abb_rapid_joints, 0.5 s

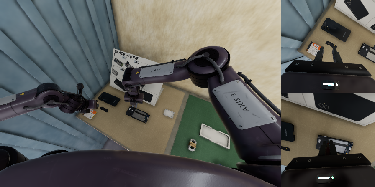R joints 95 -9 -123 73 -59 14 -3, 460 79 907, -1 0 -100, -4 -100 0, 10. L joints 71 89 -91 133 -53 -33 -52, 404 322 971, 45 4 -89, 9 -100 0, 30. Torso joints 812. Base. Head 5 54. Camera 128 10 1514, 58 5 -81, 9 -100 0
T_ROB_R: MoveAbsJ [95.0,-9.3,-122.5,73.1,-59.0,14.2,-3.0], vmax, fine, tool0;
T_ROB_R: g_MoveTo 10.5;
T_ROB_L: MoveAbsJ [70.6,89.3,-91.5,133.1,-53.0,-32.9,-52.1], vmax, fine, tool0;
T_ROB_L: g_MoveTo 29.6;
Set_torso [812.4];
Set_base [0.0,0.0,0.0];
Set_head [5.1,54.0];

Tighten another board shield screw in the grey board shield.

T_ROB_R: MoveAbsJ [89.6,-7.6,-117.0,70.2,-64.4,8.7,20.8], vmax, fine, tool0;
T_ROB_R: g_MoveTo 0.1;
T_ROB_L: MoveAbsJ [70.6,89.0,-91.4,132.8,-53.2,-32.8,-52.1], vmax, fine, tool0;
Set_base [-0.1,-0.1,0.0];
Set_head [5.2,54.0];
